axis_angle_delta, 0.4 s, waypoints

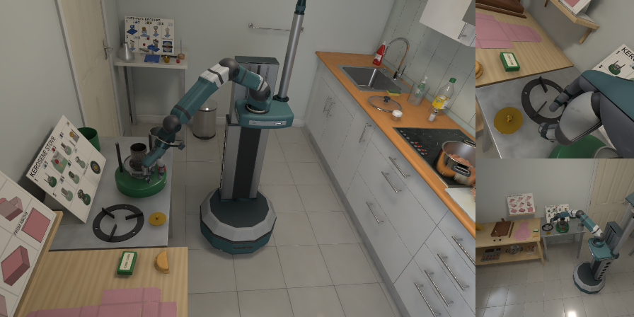R 567 -526 177, 17 10 -98, 46 -89 -1, 13, tips 16 27 123, 16 66 124, 6 43 74. Base. Camera 1567 -424 1070, -77 18 -61, 15 98 10

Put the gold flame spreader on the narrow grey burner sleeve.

position: 6.7 0.7 -8.5; rotation: -0.07 -0.13 0.99 4.2; gripper: 1.9; thumb: -0.1 -0.4 0.1; index: 0.0 0.4 0.1; middle: 0.0 0.0 0.1
base: 0.0 0.0 0.0
